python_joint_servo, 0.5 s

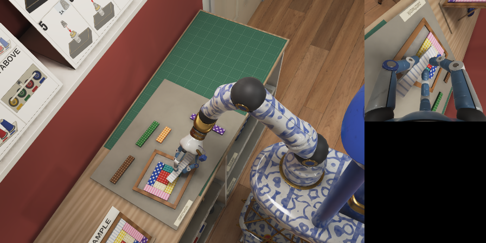R joints -18 34 -18 126 -91 -54 87, 469 190 76, 18 71 -69, 91 15 39, 26, tips 0 -23 147, 15 9 145, -20 11 146. Torso joints 511. Base. Camera 60 632 1447, 31 -39 -86, -87 -49 -9
arm.servo_j([-0.314, 0.591, -0.319, 2.195, -1.583, -0.938, 1.521])
arm.gripper.move(0.026)
arm.move_thumb(0.000, -0.023, 0.147)
arm.move_index(0.015, 0.009, 0.145)
arm.move_middle(-0.020, 0.011, 0.146)
torso.move(0.511)
base.move(0.000, 0.000, 0.000)

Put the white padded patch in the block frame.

arm.servo_j([-0.389, 0.664, -0.254, 2.093, -1.698, -0.952, 1.524])
arm.gripper.move(0.011)
arm.move_thumb(0.000, -0.020, 0.145)
arm.move_middle(-0.017, 0.007, 0.145)
